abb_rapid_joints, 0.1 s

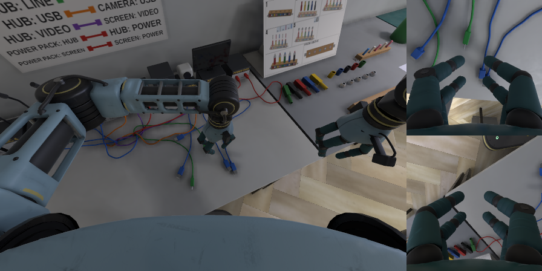R joints 73 101 -67 140 97 -91 -42, 302 -338 184, 0 1 -100, 14 99 1, 27, tips 18 -22 131, 19 22 131, -19 21 131, -19 -21 131. L joints 78 11 -90 102 -102 91 30, 361 -43 90, -1 1 -100, 48 -88 -2, 27, tips 19 21 131, 19 -21 131, -19 -21 131, -19 22 131. Torso joints 668. Base. Head 0 60. Camera 119 -3 571, 50 0 -87, 0 -100 0
T_ROB_R: MoveAbsJ [73.2,101.0,-67.3,140.0,96.9,-91.2,-42.3], vmax, fine, tool0;
T_ROB_R: g_MoveTo 27.5;
T_ROB_R: Set_thumb [18.5,-21.8,130.9];
T_ROB_R: Set_index [18.6,21.9,130.7];
T_ROB_R: Set_middle [-18.6,21.4,130.9];
T_ROB_R: Set_ring [-18.6,-21.3,131.2];
T_ROB_L: MoveAbsJ [77.5,11.2,-90.1,101.8,-101.9,90.6,29.5], vmax, fine, tool0;
T_ROB_L: g_MoveTo 26.6;
T_ROB_L: Set_thumb [18.6,21.3,131.1];
T_ROB_L: Set_index [18.6,-21.4,131.0];
T_ROB_L: Set_middle [-18.6,-21.4,131.0];
T_ROB_L: Set_ring [-18.6,21.7,130.8];
Set_torso [667.6];
Set_base [0.0,0.0,0.0];
Set_head [-0.1,60.1];

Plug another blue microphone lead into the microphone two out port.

T_ROB_R: MoveAbsJ [77.6,107.3,-70.8,139.6,97.9,-91.9,-56.6], vmax, fine, tool0;
T_ROB_R: g_MoveTo 27.3;
T_ROB_R: Set_index [18.6,22.0,130.7];
T_ROB_R: Set_middle [-18.6,21.5,130.8];
T_ROB_R: Set_ring [-18.6,-21.4,131.0];
T_ROB_L: MoveAbsJ [76.3,5.7,-92.6,95.0,-104.4,87.5,21.3], vmax, fine, tool0;
T_ROB_L: g_MoveTo 26.2;
T_ROB_L: Set_index [18.6,-21.3,130.8];
T_ROB_L: Set_middle [-18.6,-21.4,130.9];
T_ROB_L: Set_ring [-18.6,21.6,130.7];
Set_base [0.0,0.1,0.0];
Set_head [-0.1,60.0];
